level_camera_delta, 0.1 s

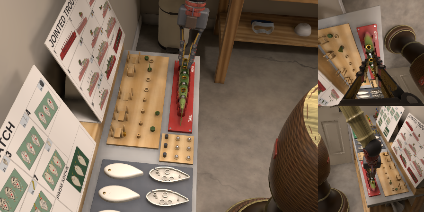R 109 751 855, -8 96 -28, 97 2 -24, 15. Base. Camera 852, 2 76 65, 100 -2 0

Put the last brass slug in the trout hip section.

R486484482503503499500 B500500500
